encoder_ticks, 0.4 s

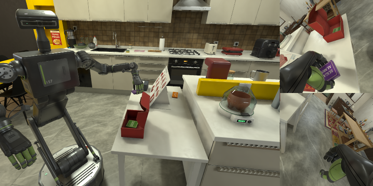R joints 13 73 -20 130 52 -65 37, 401 -295 887, 0 0 -100, 98 19 0, 33, tips 15 23 124, 21 71 125, 4 71 125, -12 72 121, -27 74 109. L joints -39 50 56 98 90 -80 -51, 264 551 853, -1 0 -100, -89 45 1, 51, tips 16 -12 124, 21 -79 125, 4 -79 125, -13 -79 121, -28 -90 109. Torso joints 394. Base. Camera 1013 -350 1394, -56 71 -43, 78 63 2
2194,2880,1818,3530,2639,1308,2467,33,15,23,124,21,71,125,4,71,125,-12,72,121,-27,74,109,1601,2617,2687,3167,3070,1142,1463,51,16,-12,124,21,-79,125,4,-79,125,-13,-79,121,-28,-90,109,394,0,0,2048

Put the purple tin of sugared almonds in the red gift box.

2194,2880,1819,3530,2639,1309,2467,33,15,23,124,21,70,126,4,71,125,-12,72,121,-28,74,109,1584,2555,2661,3391,2897,1220,1823,37,16,-25,123,21,-72,125,4,-73,124,-13,-78,121,-27,-91,109,394,0,0,2048
